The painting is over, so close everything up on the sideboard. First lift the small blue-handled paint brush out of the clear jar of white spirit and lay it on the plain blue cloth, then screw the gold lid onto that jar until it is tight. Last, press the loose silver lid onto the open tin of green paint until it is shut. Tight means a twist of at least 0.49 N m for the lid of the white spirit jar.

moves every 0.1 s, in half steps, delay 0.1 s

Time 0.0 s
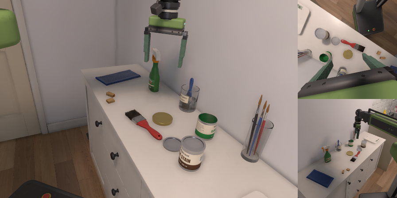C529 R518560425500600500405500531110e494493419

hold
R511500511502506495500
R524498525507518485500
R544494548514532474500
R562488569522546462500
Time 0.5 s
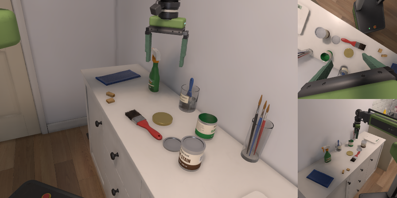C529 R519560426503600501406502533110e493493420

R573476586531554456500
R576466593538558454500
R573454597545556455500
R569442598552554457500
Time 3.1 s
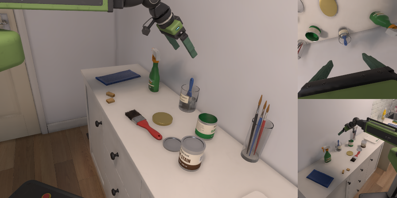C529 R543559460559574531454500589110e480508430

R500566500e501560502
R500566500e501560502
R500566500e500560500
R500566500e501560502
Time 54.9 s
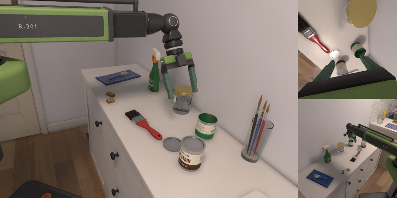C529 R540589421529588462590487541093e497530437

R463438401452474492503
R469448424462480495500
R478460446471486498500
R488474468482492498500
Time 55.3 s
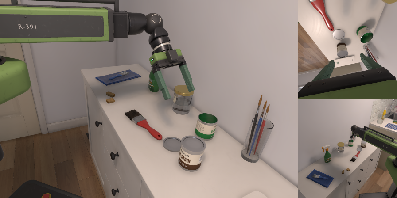C529 R533579404541574446582496557096e483530431

R494486485
R498494494
hold
hold
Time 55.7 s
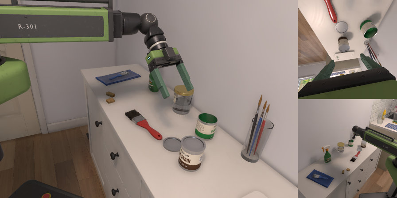C529 R532576400544569442580500560096e479530430

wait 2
R500502500
R500510500e500510500
R500522500e500522500
R500538500e500538500
R500552500e502548499
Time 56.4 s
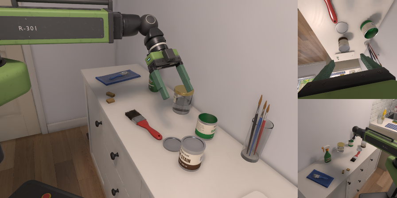C529 R532578400543569442580500560096e479531430

R500566500e503556497
R500574500e505560496
R500574500e505560496
R500570500e504560499
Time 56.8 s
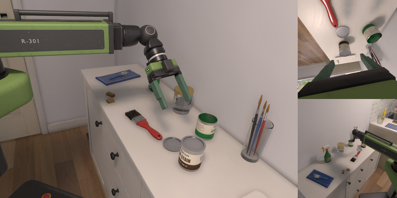C529 R532588400543570443580500560096e480540429

R500566500e502560499
R501566502e502560499
R501566502e500560500
R500568500e502560499
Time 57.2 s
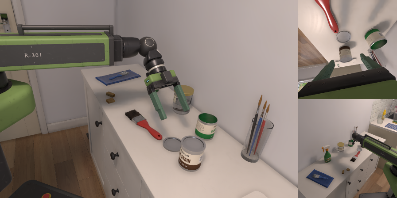C529 R532598400543570443580500560096e480550429

R500566500e502560499
R500566500e502560499
R500566500e500560500
R500566500e502560499
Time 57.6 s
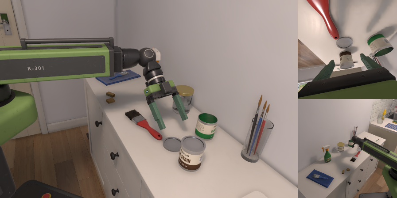C529 R532608400543570443580500560096e480560429

R500568500e502560499
R500566500e500560500
R500560500e499560503
R500550500e496556506
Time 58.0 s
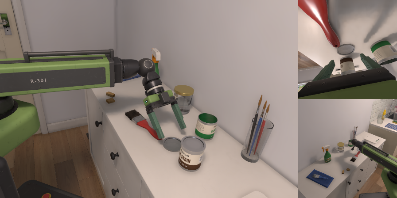C529 R532618400543570443580500560096e480570429

R500534500e498540505
hold
hold
hold
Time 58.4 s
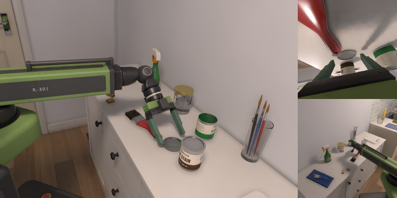C529 R532623400543569442580500560096e479577429

R505508496503500503500
R510516488508500505500
R513520484509500507500
R513520482509500507500
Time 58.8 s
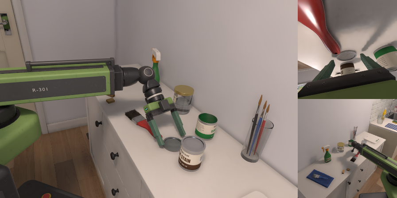C529 R533625399542571444580500560096e480577428

R509514490
hold
hold
R500500500500500500494
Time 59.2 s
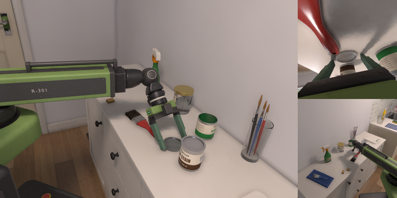C529 R534627397540574446580500560096e483577425

hold
hold
hold
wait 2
R500500500500500500495
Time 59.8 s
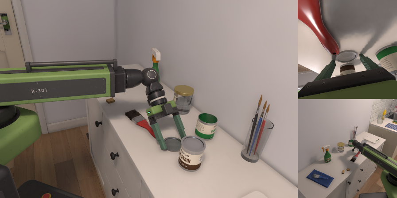C529 R534627397540574446580500560090e483577425

hold
R500500500500500500479
hold
hold
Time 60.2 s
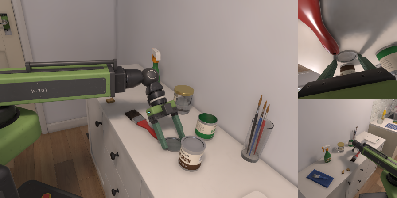C529 R534627397540574446580500560079e483577425

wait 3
R501496502
R501484502e500484500
R500466500e500468500
R500448500e498452501
R500432500e495444504
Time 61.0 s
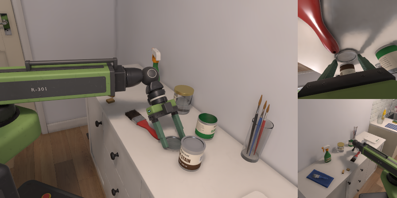C529 R534626397540574446580500560076e483575425

R500428500e495440504
R500428500e495440504
R500430500e496440501
R500434500e498440501
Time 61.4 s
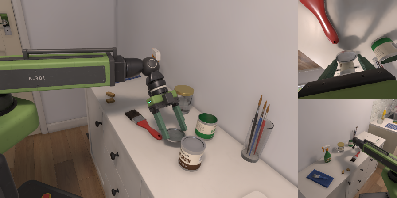C529 R534615397541573445580500560076e483566426

R500440500e501440497
R500452500e504446494
R500470500e503464497
hold
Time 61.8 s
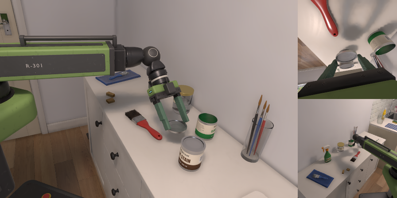C529 R534605397540574446580500560076e483556425

hold
hold
R524490502496500495500
R553480504491498493500
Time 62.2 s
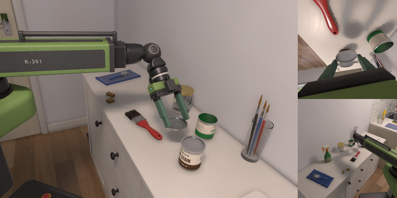C529 R534604397540574446580500560076e483554425

R588470512485498489500
R612466524485498489500
R623476543490496491500
R621492559497496497500
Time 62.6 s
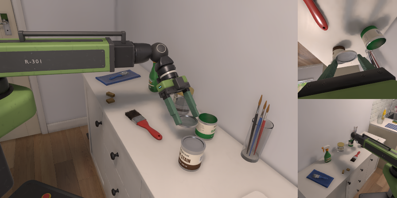C529 R545600398544569442580500560076e492554429

R601512571506496504500
R579524573512496508500
R554528565514496510500
R536524551512498508500
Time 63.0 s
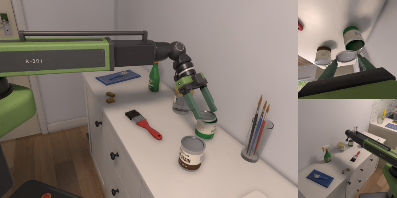C529 R563600408544569443579500562076e509554438

R520516531508498505500
hold
hold
hold
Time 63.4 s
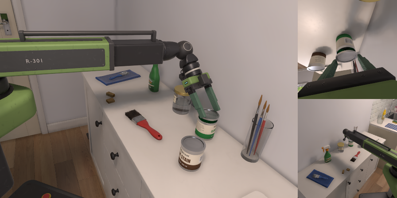C529 R567603415542574447578500562076e516554441

hold
R500504500
R500514500e500514500
R500526500e500526500
R500530500e500530500
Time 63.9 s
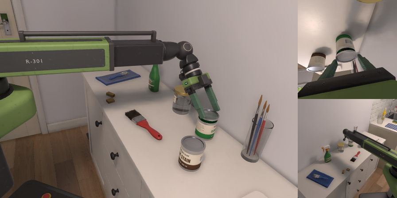C529 R567604415542574448578500563076e516554441

hold
hold
hold
hold
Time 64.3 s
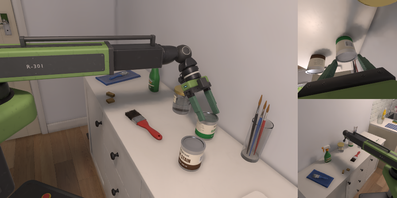C529 R567607415543573447578500563076e515558442

R500508500503500501520
R500506500
R502500499500500500500
R499490498497500497500
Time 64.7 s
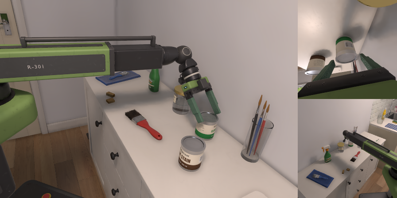C529 R567608415543574448578500563096e515558441

R503476484488500492500
R507460467482500486500
R506438448473500478500
R505420438466502472500
